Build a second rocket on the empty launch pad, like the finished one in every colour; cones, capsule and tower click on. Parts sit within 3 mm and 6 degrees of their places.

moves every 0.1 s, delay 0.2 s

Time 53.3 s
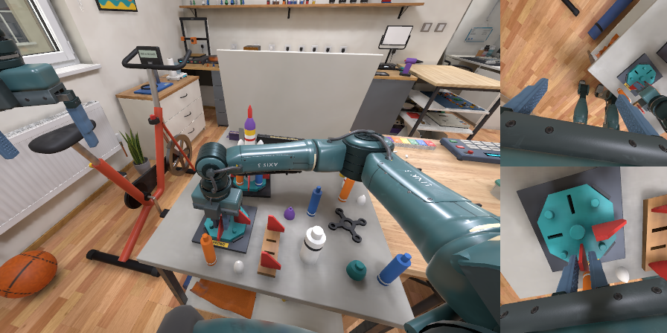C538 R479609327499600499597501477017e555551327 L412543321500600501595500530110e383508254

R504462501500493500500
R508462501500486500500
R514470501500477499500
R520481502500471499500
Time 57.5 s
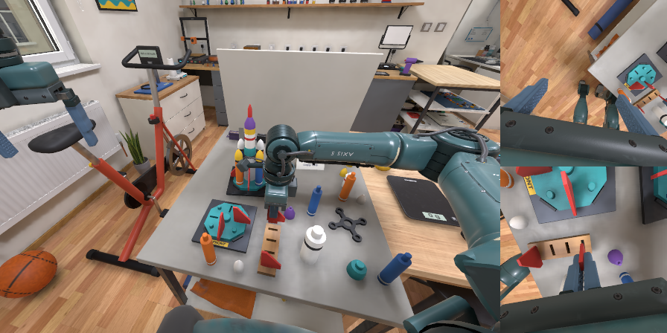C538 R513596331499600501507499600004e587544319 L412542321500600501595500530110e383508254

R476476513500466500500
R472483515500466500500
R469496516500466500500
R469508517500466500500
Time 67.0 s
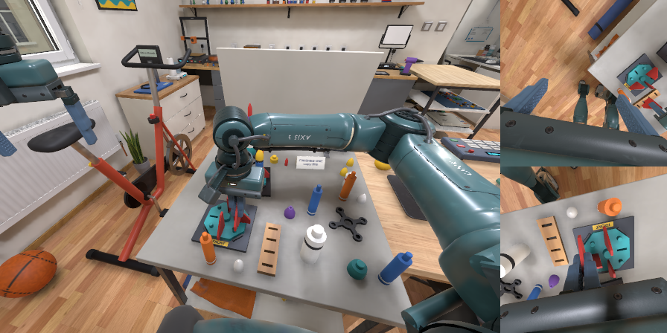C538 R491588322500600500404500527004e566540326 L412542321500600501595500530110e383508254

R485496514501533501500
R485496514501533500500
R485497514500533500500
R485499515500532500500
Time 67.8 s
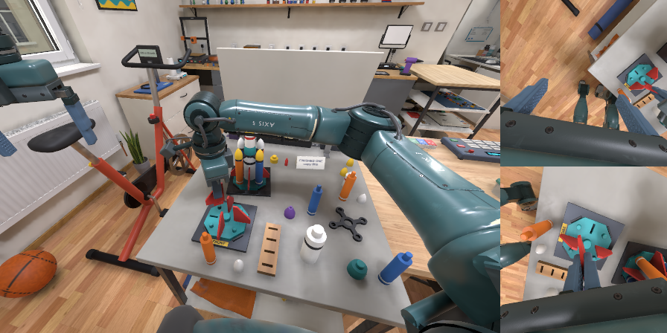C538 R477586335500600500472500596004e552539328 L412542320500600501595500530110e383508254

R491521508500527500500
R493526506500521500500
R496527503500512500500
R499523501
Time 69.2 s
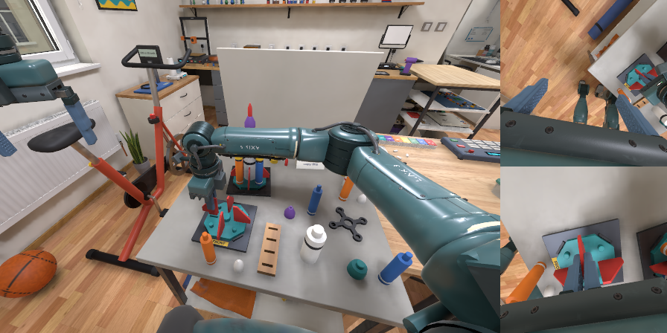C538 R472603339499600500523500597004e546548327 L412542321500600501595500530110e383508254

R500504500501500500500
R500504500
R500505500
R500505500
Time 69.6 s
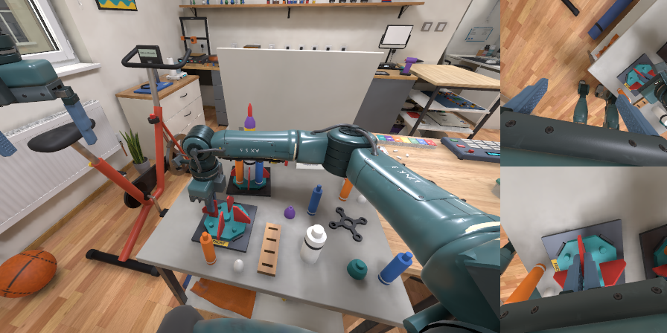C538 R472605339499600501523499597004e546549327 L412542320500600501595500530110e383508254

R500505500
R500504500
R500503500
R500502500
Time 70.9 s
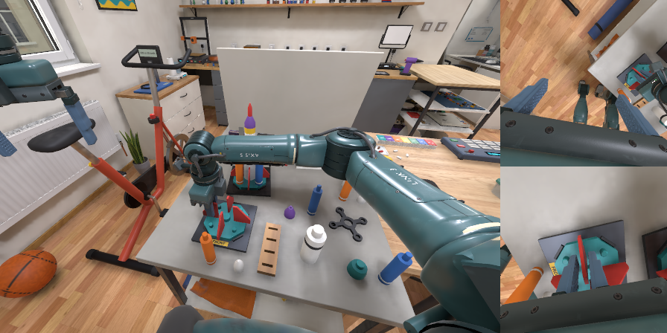C538 R472607339499600501522499597017e546550327 L412542320500600501595500530110e383508254

R515462494
R528464488500498500500
R540473483499497500500
R548481480499497500500
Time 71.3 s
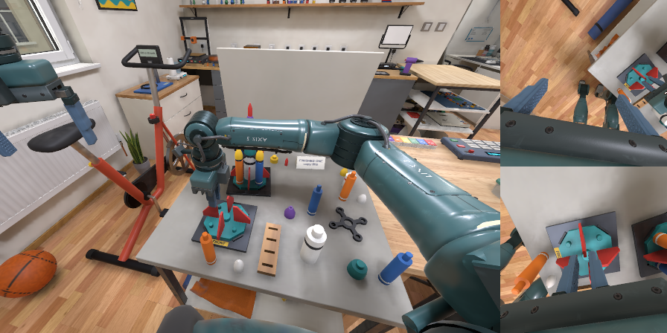C538 R476594337499600501521499598017e550544327 L412542321500600501595500530110e383508254

R551486479499497500500
R552490478499497499540
R552493477500497499540e549493484
R552497477499497499540
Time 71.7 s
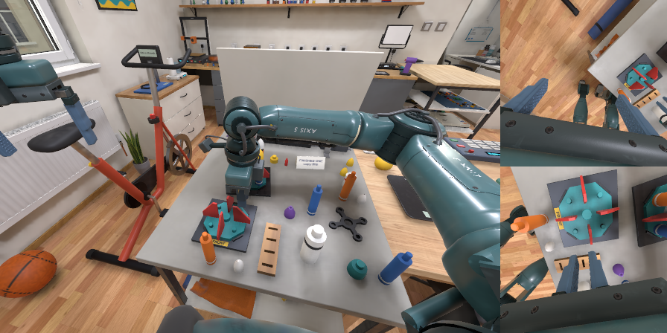C538 R497586328498600501516499599017e570541326 L412542321500600501595500530110e383508254

R552500477499497499539
R551502478499497500500
R548504479499497500500
R540505482
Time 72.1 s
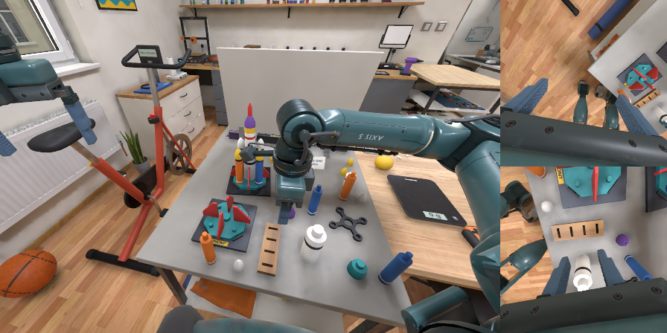C538 R520584318498600501512499599049e592539316 L412541320500600501595500530110e383508254

R530504487499499499500
R518503492499499499500
R507501497
hold
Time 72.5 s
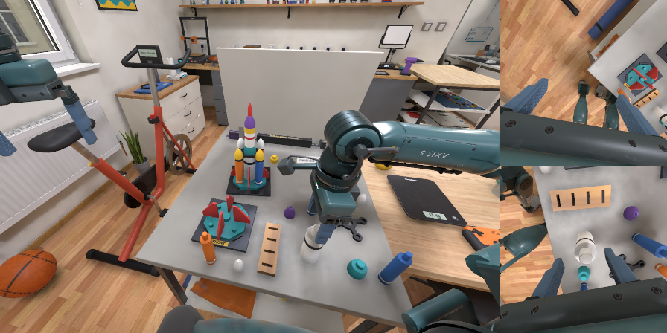C538 R536586311499600501509499600066e610540302 L412541321500600501595500530110e383508254

hold
hold
R501509502
R501519504500499500500
R501526503
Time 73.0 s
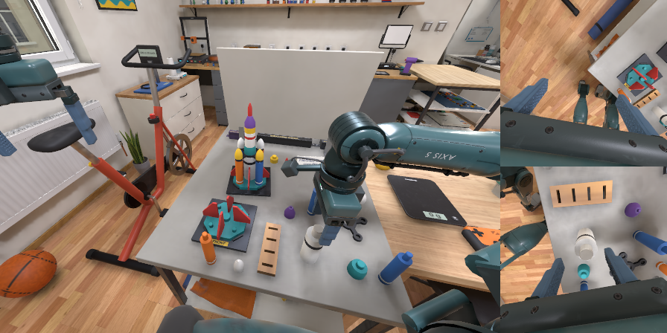C538 R537587311499600500509500600066e611540300 L412541320500600501595500530110e383508254

R500529501
R500526500e500505499
R500520500e498503500
R500511500
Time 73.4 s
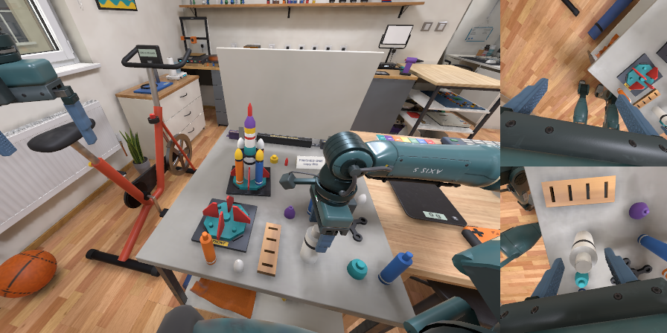C538 R537597312499600500508500600066e611543300 L412541320500600501595500530110e383508254

hold
hold
R500499500500500500460
R500500500500500500460
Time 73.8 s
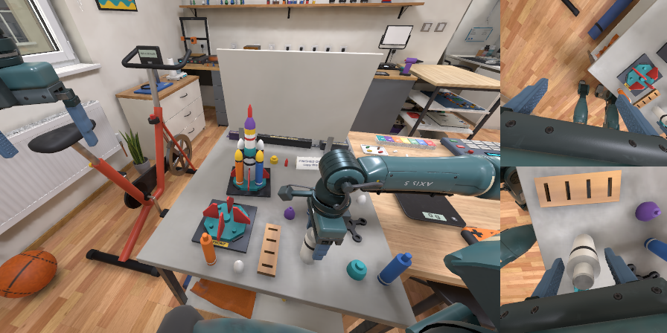C538 R537603312499600500508500600066e611545300 L412542320500600501595500530110e383508254

R500500500500500500460
R500500500500500500460
R500500500500500500460
R500500500500500500490
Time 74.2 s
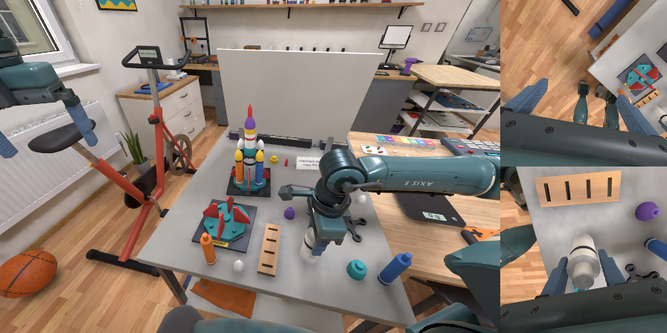C538 R537603312499600500508500600044e611545300 L412542320500600501595500530110e383508254

R500500500500500500490
R500500500500500500490
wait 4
R498488501
R493475503
R481467509500499500500
R469463515500497499500
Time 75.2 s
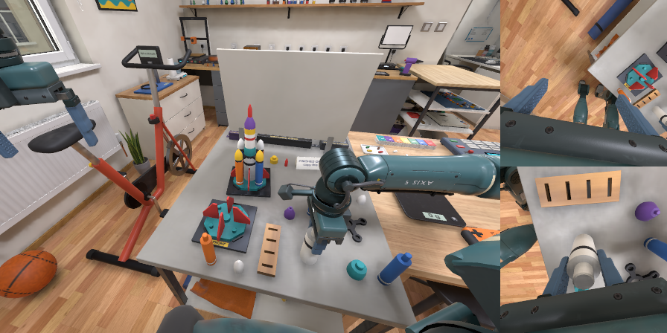C538 R537601312499600500508500600043e611544300 L412542320500600501595500530110e383508254

R462461518500497499500
R459463519500497500500e458484532 Le500500500
R456467520500497500500
R453473522501497500500
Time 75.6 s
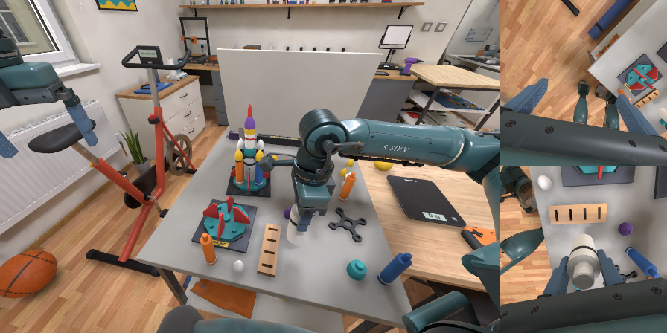C538 R525585318500600500505500600043e599541312 L412542320500600501595500530110e383508254

R450485523501497500500
R448496524
R449505523500498501500
R454510522501497501500
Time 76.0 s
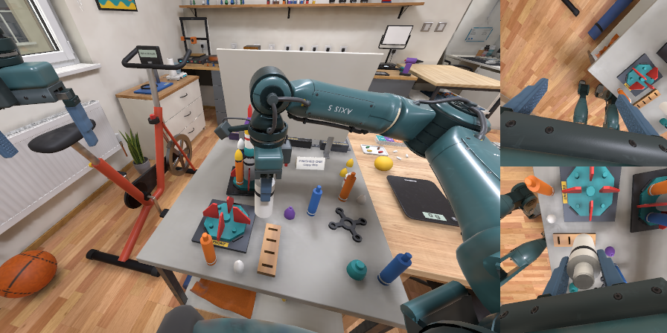C538 R504574327500600500500500600043e577535323 L412542321500600501595500530110e383508254

R466513516
R478512511501499501500
R489508506
hold
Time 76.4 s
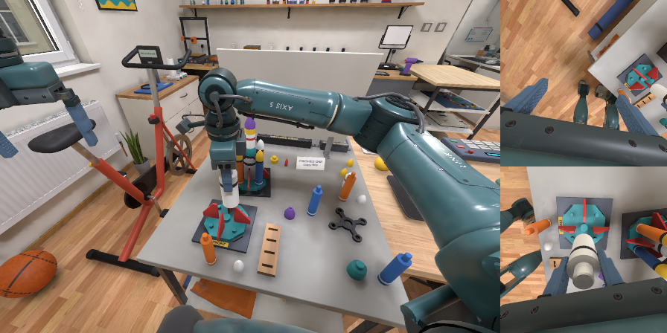C538 R483578337500600500497500600043e556536327 L412542320500600501595500530110e383508254

R500500500500500500500
hold
hold
R500502499
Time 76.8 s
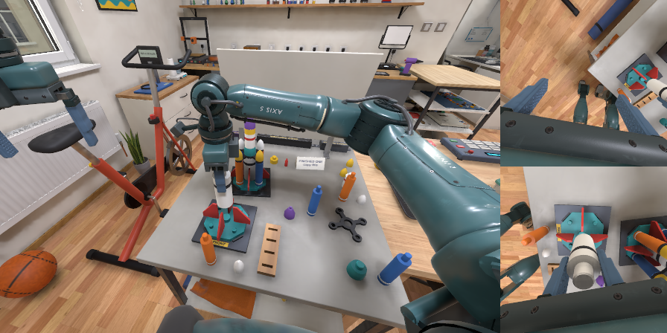C538 R482579338500600500497500600043e555536328 L412542321500600501595500530110e383508254

R500504498
R500505498
R500504498
R500505499
R500505500
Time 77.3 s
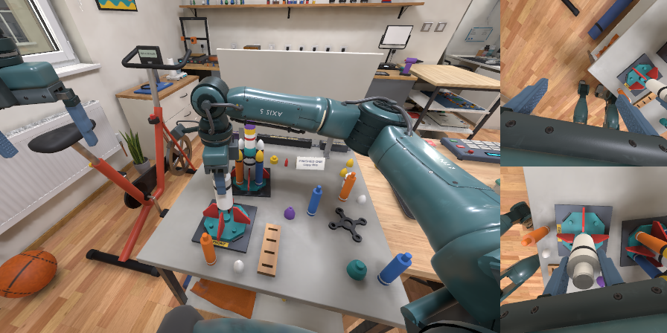C538 R482580337500600500497500600043e555537328 L412542321500600501595500530110e383508254

R500505500
R500505500
R500505500
R500505500
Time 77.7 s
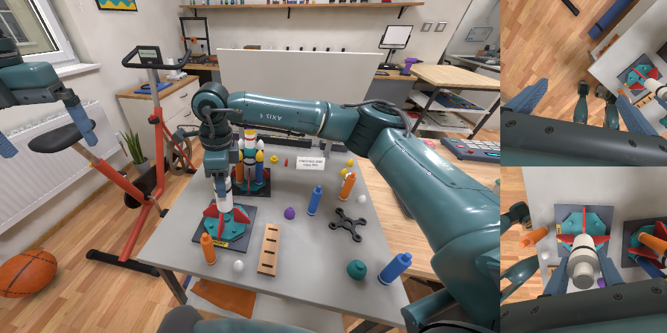C538 R482583337500600500497500600043e555538328 L412542320500600501595500530110e383508254

R500505499
R500505500
R500505500
R500505500
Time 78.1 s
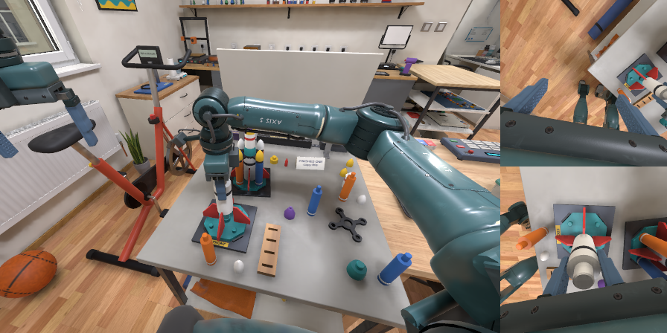C538 R482585337500600500497500600043e555540328 L412542320500600501595500530110e383508254

R500505500
R500505500
R500505500
R500505500
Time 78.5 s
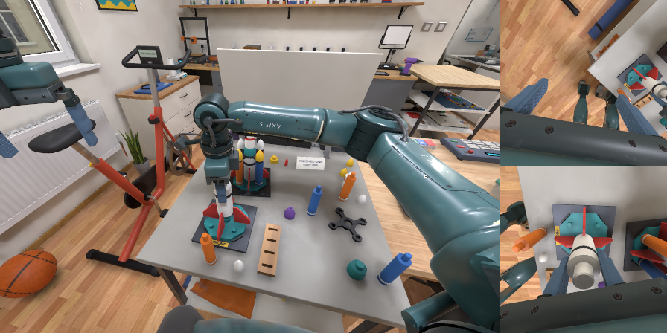C538 R482588337500600500497500600043e555540328 L412542321500600501595500530110e383508254

R500504500
R500504500
R500505500
R500505500
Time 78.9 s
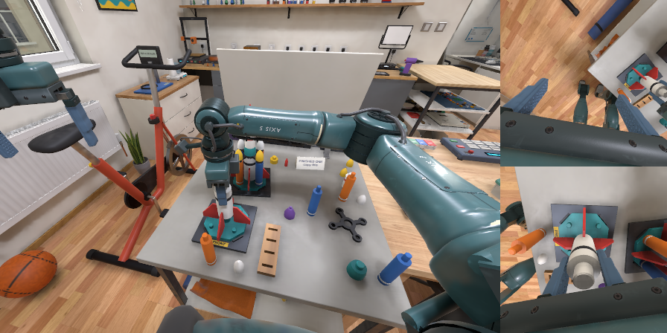C538 R482590337500600500497500600043e556542328 L412542320500600501595500530110e383508254

R500505500
R500505500
R500505499
R500505499
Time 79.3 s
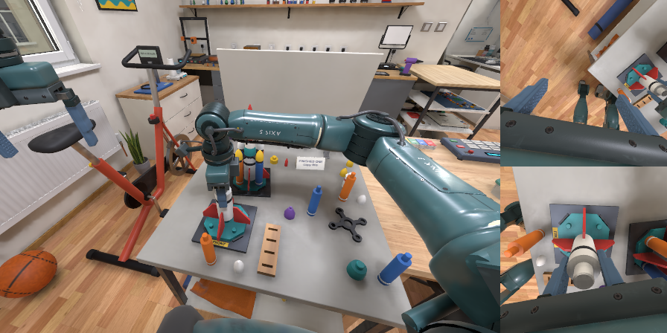C538 R482592337500600500497500600043e556543327 L412542321500600501595500530110e383508254

R500505500
R500505500
R500505500
R500505500
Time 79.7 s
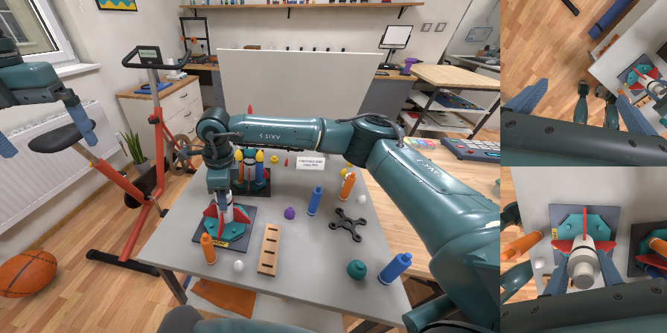C538 R481594337500600500497500600043e556544327 L412542321500600501595500530110e383508254

R500505500
R500505500
hold
hold
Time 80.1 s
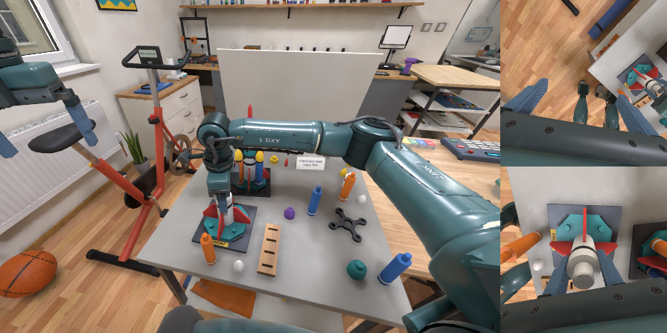C538 R481597337500600500497500600043e556545327 L412542321500600501595500530110e383508254

R500500500
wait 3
R500500500500500500513
hold
hold
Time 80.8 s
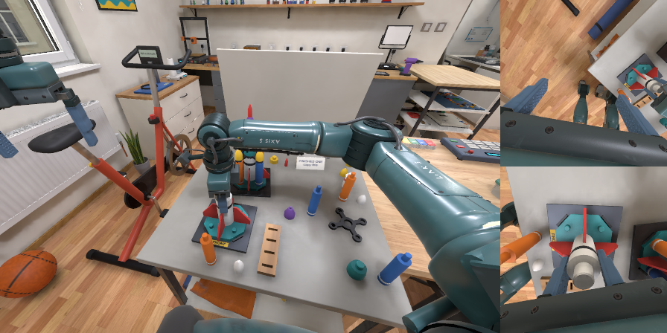C538 R481597337500600500497500600043e556545327 L412542321500600501595500530110e383508254

hold
R500495500
R500484500
R501469501
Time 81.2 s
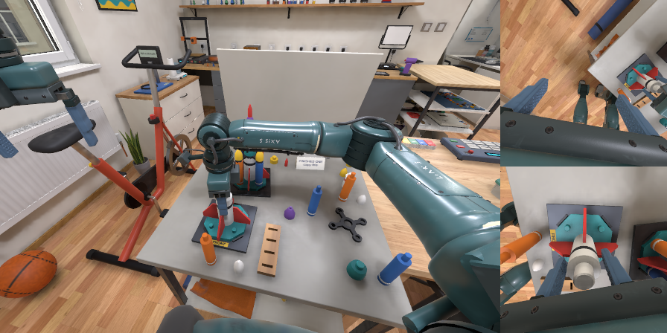C538 R482597337500600500497500600056e556545327 L412542321500600501595500530110e383508254

R505454501
R514450504
R532460508499501500500
R548477512499502500500e542483493
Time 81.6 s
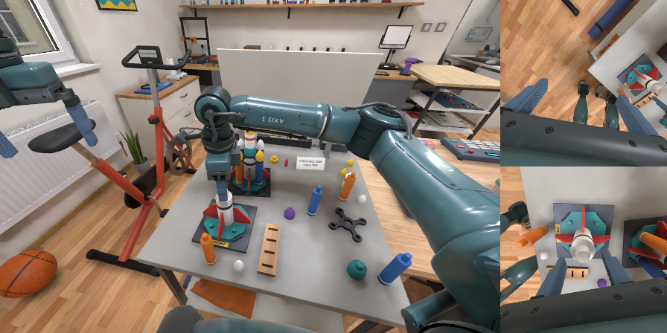C538 R483581337499600500497500600056e556539328 L412542321500600501595500530110e383508254

R557495515500502500500e552488488
R559506515500502500500
R559511515499502499500
R559511515499502499490
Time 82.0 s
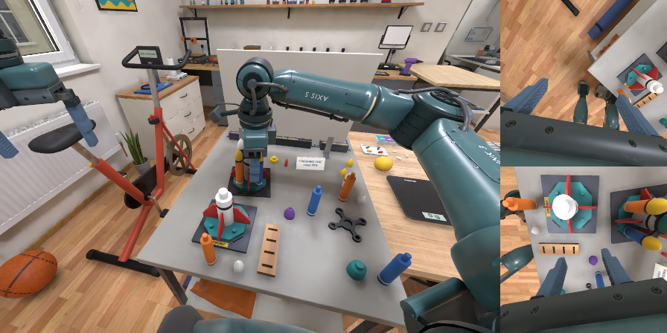C538 R505574343499600500499500600056e573532324 L412542321500600501595500530110e383508254

R559511515500502500500
R559511515500502500500
R559511515500502500500
R559512515500502499500
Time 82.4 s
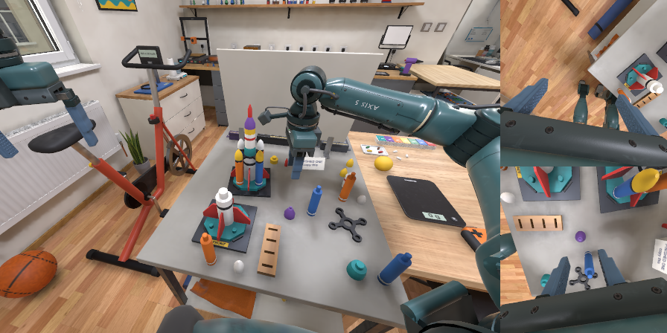C538 R531578349499600500503500600046e594536315 L412542321500600501595500530110e383508254

R560512515500502499500
R559511515500502500500
R556510515500502500500
R550509513500502499500
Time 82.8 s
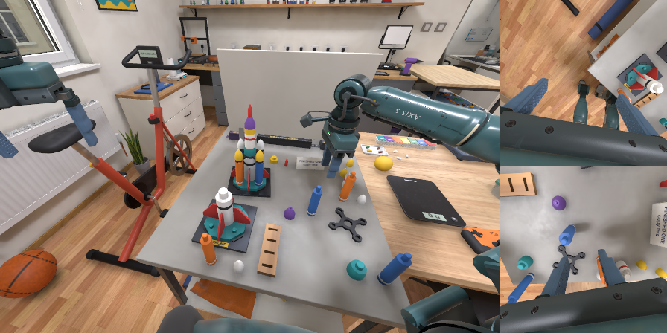C538 R561584357499600500506500600046e610539301 L412542321500600501595500530110e383508254

R538507510
R524505506500501500500
R511503503
R503500501
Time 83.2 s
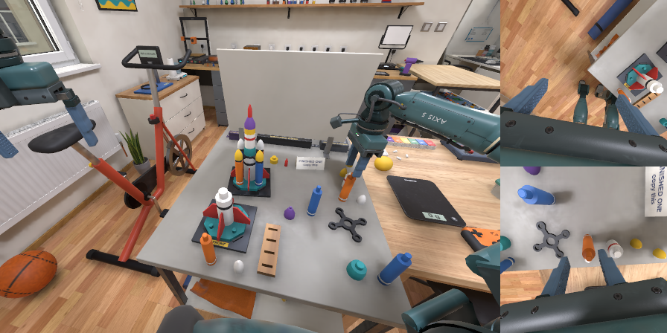C538 R578587361499600500508501600046e614539296 L412542321500600501595500530110e383508254

hold
hold
hold
R500509502501500499500
R500519503
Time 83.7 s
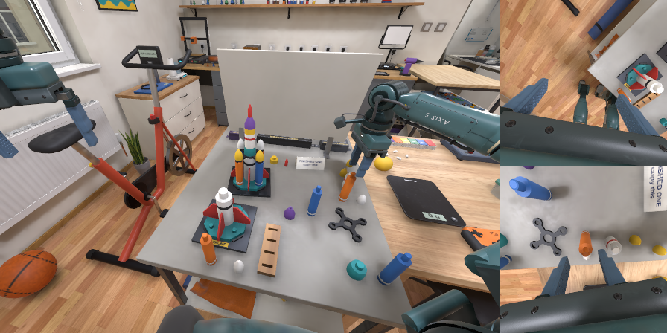C538 R579587361499600500508500600046e615539296 L412542321500600501595500530110e383508254

R500526502501500500500e501501500
R500529501
R500525500
R500519500
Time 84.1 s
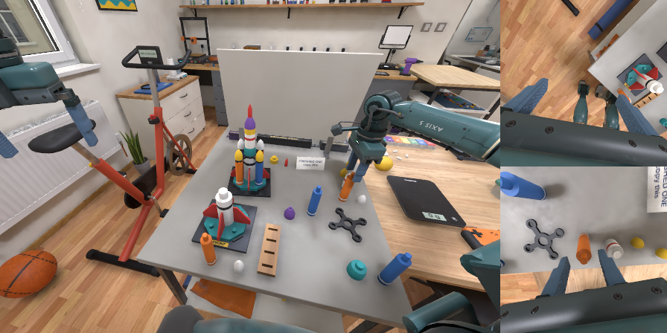C538 R579595362500600501508499600046e615540296 L412542320500600501595500530110e383508254

R500510500
hold
hold
R500499500500500500460
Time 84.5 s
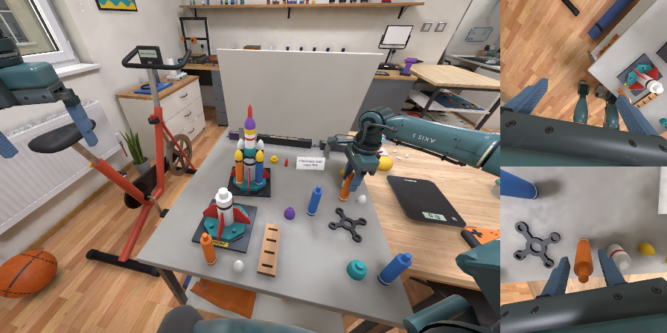C538 R579603362500600501508499600046e614542296 L412542321500600501595500530110e383508254

R500499500500500500460
R500500500500500500460
hold
R500500500
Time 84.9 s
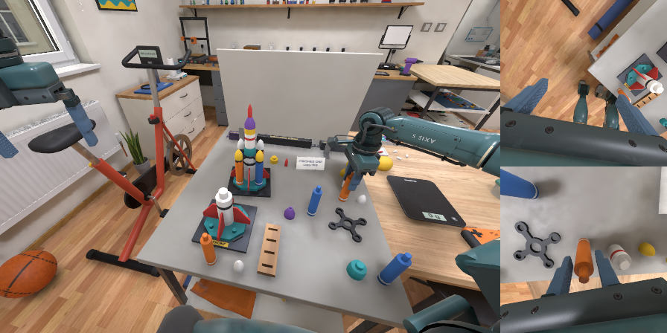C538 R579603362500600501508499600032e614542296 L412542321500600501595500530110e383508254

hold
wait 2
R498489500
R493477499
R480469496500499500500
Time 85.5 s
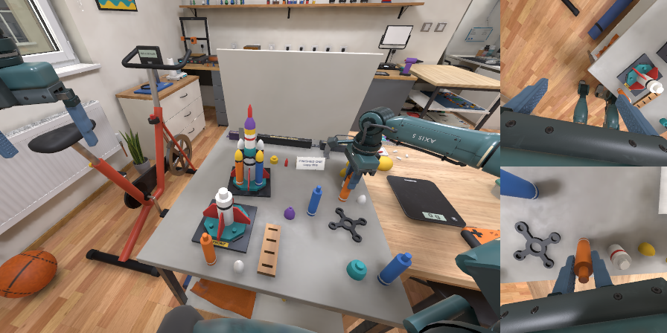C538 R579603362500600501508499600025e614542296 L412542321500600501595500530110e383508254

R468466493
R461464492500499500500
R458465491500498500500
R456466491499498500500
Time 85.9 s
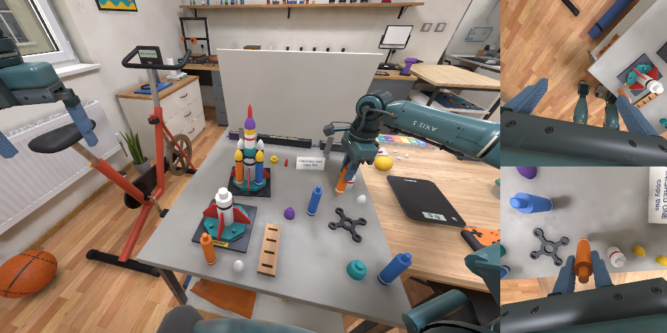C538 R571591361500600501507499600025e613540298 L412542321500600501595500530110e383508254

R454468491499498500500
R452473490500498500500e477487521
R449479489500498500500
R447490489500498500500
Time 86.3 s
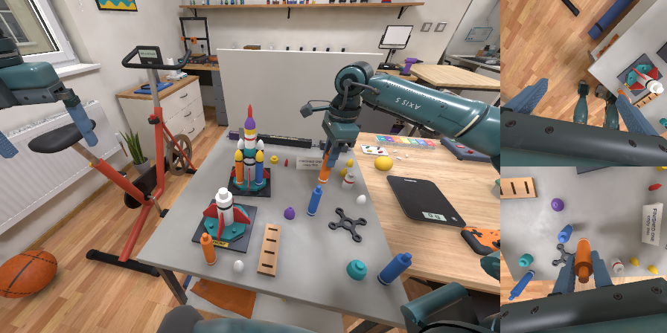C538 R549574356500600501504499600025e602535309 L412542320500600501595500530110e383508254

R446500489500498500500
R447511489
R449519490500498501500
R451526490
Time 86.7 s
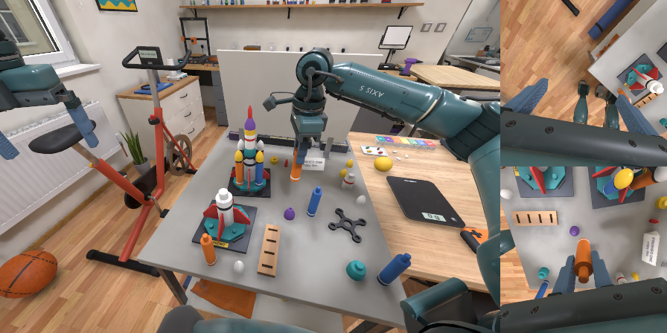C538 R525571351500600501501499600025e588534319 L412543320500600501595500530110e383508254

R453530491500498500500e467508513
R456530492500498500500
R460526492
R470522493501499501500
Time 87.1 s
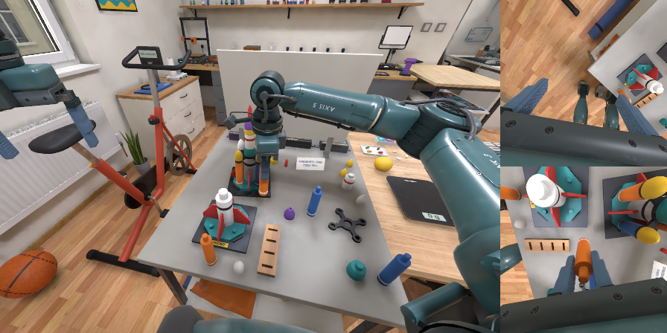C538 R504583347501600500499500600025e572537325 L412542321500600501595500530110e383508254

R481516496
R491509499
hold
hold
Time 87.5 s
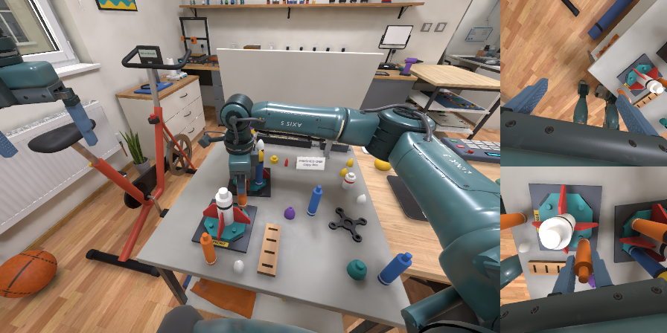C538 R492591345500600501497499600025e565540327 L412542321500600501595500530110e383508254

hold
R500500499499499500500
R500502497
R500503496
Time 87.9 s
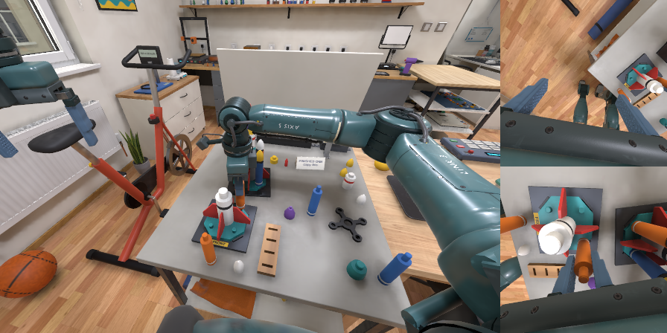C538 R492592345500600501497499600025e565540327 L412542321500600501595500530110e383508254

R500504497
R500504499
R500504500
R500504500
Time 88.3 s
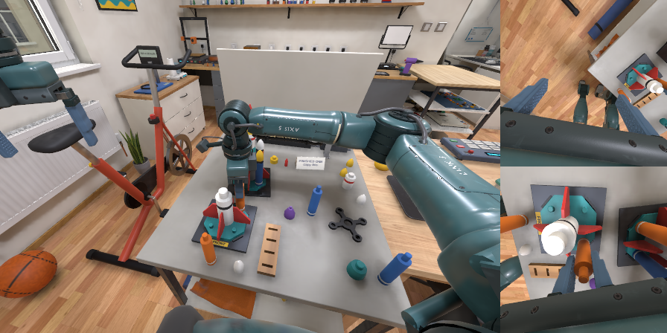C538 R492593343500600500497500600025e565541327 L412542321500600501595500530110e383508254

R500504500
R500504500
R500504500
R500505500
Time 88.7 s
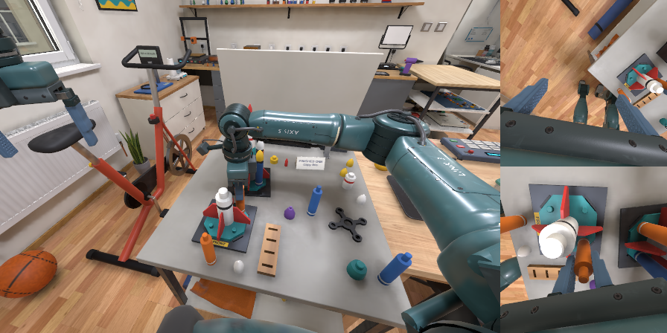C538 R492595343500600500497500600025e565542327 L412542321500600501595500530110e383508254

R500505500
R500503500
hold
hold
